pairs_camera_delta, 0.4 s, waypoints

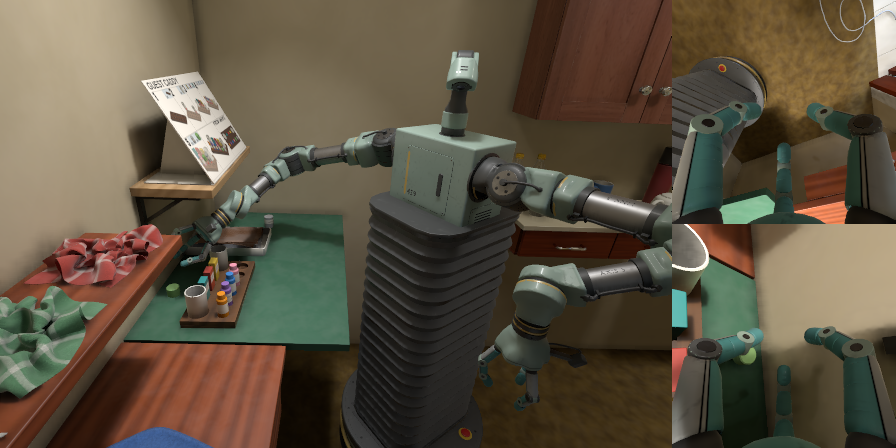R -473 91 1100, -67 65 -36, -74 -63 24, 54, tips 0 -35 146, 30 17 147, -30 17 146. L 352 331 751, -4 90 43, 8 43 -90, 60, tips 0 38 146, 33 -19 146, -33 -19 146. Base. Camera 1511, 4 -90 -43

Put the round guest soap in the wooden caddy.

R: position x=-16 y=+4 z=+1 rotation rx=+0.1 ry=+0.1 rz=+0.1 grip=+1 thumb thumb_x=+0 thumb_y=+0 thumb_z=+0 index index_x=+0 index_y=+0 index_z=+0 middle middle_x=+0 middle_y=+0 middle_z=+0 | L: position x=+0 y=+0 z=+0 rotation rx=+0.0 ry=+0.0 rz=+0.1 grip=-1 thumb thumb_x=+0 thumb_y=+0 thumb_z=+0 index index_x=+0 index_y=+0 index_z=+0 middle middle_x=+0 middle_y=+0 middle_z=+0 | base forward=+0 left=+0 turn_left=+0.0
